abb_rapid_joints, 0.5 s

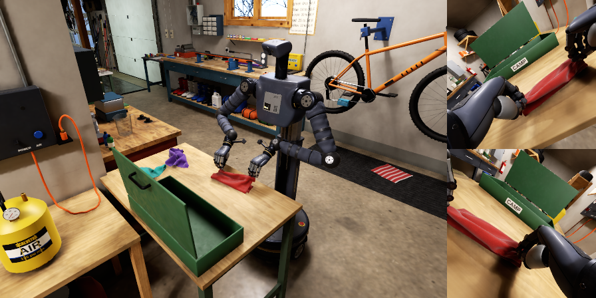R joints 11 46 -57 123 -15 -50 67, 433 -107 57, 31 18 -93, 91 24 35, 0, tips 15 49 121, 21 56 125, 4 55 124, -12 51 122, -28 53 109. L joints 14 39 -73 130 -31 -78 82, 377 83 70, 34 -9 -93, -94 1 -35, 0, tips 15 -50 120, 20 -56 125, 4 -52 124, -12 -50 121, -28 -52 109. Torso joints 766. Base. Camera 1371 953 926, -59 -66 -46, -74 68 -2
T_ROB_R: MoveAbsJ [11.2,45.5,-57.4,122.8,-15.1,-50.0,67.1], vmax, fine, tool0;
T_ROB_R: g_MoveTo 0.0;
T_ROB_R: Set_thumb [14.6,49.0,120.9];
T_ROB_R: Set_index [21.0,55.7,125.1];
T_ROB_R: Set_middle [3.8,54.6,123.9];
T_ROB_R: Set_ring [-12.3,51.0,121.5];
T_ROB_R: Set_little [-28.0,53.4,109.3];
T_ROB_L: MoveAbsJ [13.6,39.3,-72.8,129.8,-31.1,-77.7,82.0], vmax, fine, tool0;
T_ROB_L: g_MoveTo 0.0;
T_ROB_L: Set_thumb [14.5,-50.4,120.4];
T_ROB_L: Set_index [20.2,-56.0,125.3];
T_ROB_L: Set_middle [4.2,-52.0,123.6];
T_ROB_L: Set_ring [-12.4,-50.4,121.5];
T_ROB_L: Set_little [-27.9,-52.3,109.5];
Set_torso [765.7];
Set_base [0.0,0.0,0.0];

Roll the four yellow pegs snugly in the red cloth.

T_ROB_R: MoveAbsJ [8.0,45.9,-56.8,120.8,-19.8,-44.8,69.8], vmax, fine, tool0;
T_ROB_R: Set_thumb [17.2,58.4,116.9];
T_ROB_R: Set_index [20.1,45.6,121.1];
T_ROB_R: Set_middle [4.2,52.7,123.3];
T_ROB_R: Set_ring [-12.3,51.2,121.5];
T_ROB_R: Set_little [-27.8,54.2,109.3];
T_ROB_L: MoveAbsJ [10.7,39.0,-75.5,126.6,-38.2,-75.9,86.8], vmax, fine, tool0;
T_ROB_L: g_MoveTo 0.2;
T_ROB_L: Set_thumb [17.9,-65.3,112.9];
T_ROB_L: Set_index [19.6,-40.5,118.8];
T_ROB_L: Set_middle [4.8,-48.2,122.1];
T_ROB_L: Set_ring [-12.4,-50.3,121.5];
T_ROB_L: Set_little [-27.8,-52.3,109.5];
